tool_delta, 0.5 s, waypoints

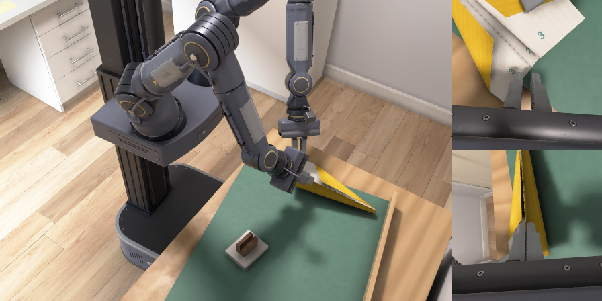R 240 949 770, 67 70 25, -41 62 -66, 0. L 228 974 867, 7 86 -50, -99 0 -13, 10. Base. Camera 1039, 1 74 68, 100 -1 0

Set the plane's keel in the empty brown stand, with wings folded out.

R535469467516502513499 L518518459519525475576 B500500500
